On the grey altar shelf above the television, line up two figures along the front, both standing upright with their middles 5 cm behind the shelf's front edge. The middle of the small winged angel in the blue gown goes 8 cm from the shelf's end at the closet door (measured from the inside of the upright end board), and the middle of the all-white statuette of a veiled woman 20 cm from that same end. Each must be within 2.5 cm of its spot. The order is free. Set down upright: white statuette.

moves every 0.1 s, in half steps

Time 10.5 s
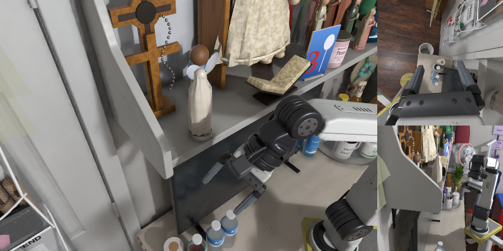C542 R510614323439576478431463562068

hold
R493498499496500504500
R481496497491500510500
R469494493487502518500
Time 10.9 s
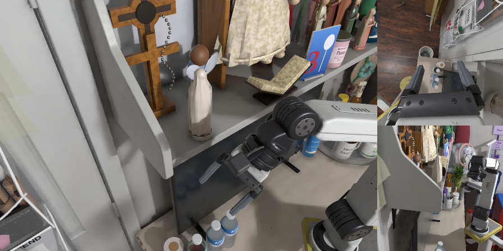C542 R507614322436572475433462563068

R457490491480504525500
R454484491476504529500
R456478492476502532500
R459474495478504534500
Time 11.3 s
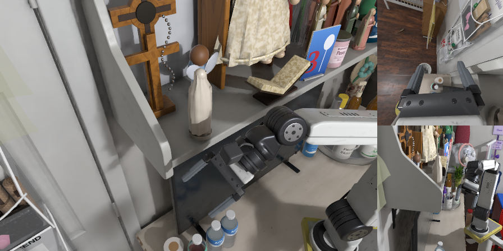C542 R498610321422552466442460571068

R462472495478506534500
R466470496478506534500
R469468499478508534500
R472466501480512533500
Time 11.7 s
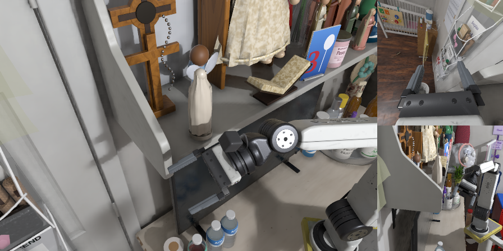C542 R491604320410525464457460581068

R477464501482514532500
R482462505483516531500
R485462508482520529500
R490468508486518525500
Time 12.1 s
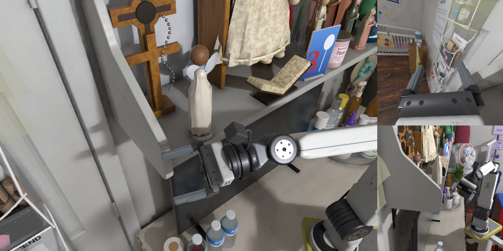C542 R487596321403501475476464590068

R496480504491512516500
R499490504493510507500
R499492504495510506500
R499490504496510504500
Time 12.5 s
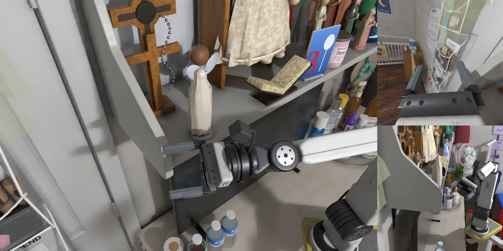C542 R487594322402493482486467593068

R499490504496510504500
R502488504493512505500
R503482508489522506500
R506478514486532506500
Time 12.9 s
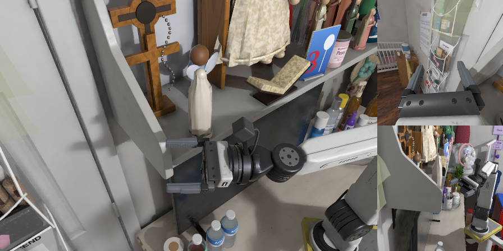C542 R487590324401489496499472596068

R509482519486536501500
R514484521484536496500
R517486523484536494500
R518488525484536491500
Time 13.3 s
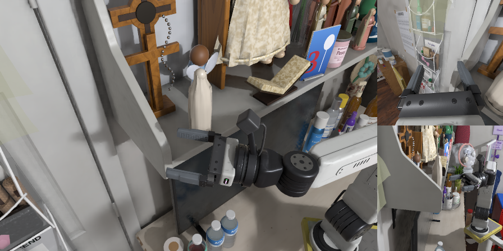C542 R490587328403493523524483596068

R522488526483536490500
R524488527484534488500
R525488529484534488500
R525488529484534488500
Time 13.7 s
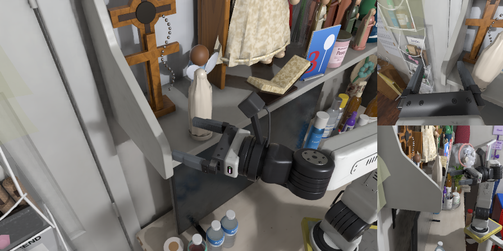C542 R495585334412505547546491588068

R528486528484536491500
R528484528484536491500
R528484528484536491500
R530484527484536491500
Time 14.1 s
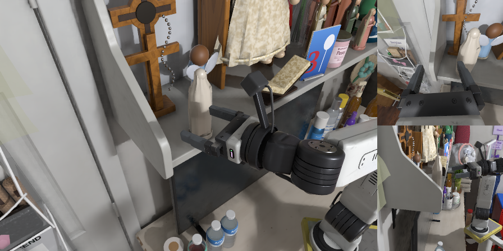C542 R501581340427517566567497574068

R531484525485536492500
R531486523485536492500
R528488520486538495500
R528488517486536495500
